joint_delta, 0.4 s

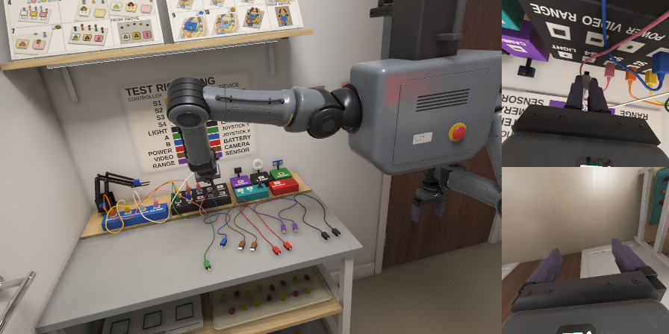R joints -46 -7 7 132 -10 -86 0, 175 -261 691, 0 0 -100, 0 100 0, 94. L joints 20 108 -69 114 12 -9 96, 432 570 900, 79 3 -61, -3 100 0, 15. Torso joints 453. Base. Camera -687 553 1431, 90 -13 -41, -19 -98 -10

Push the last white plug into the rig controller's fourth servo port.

R500499500500500500499500 L496489495494508496492485 B500500500
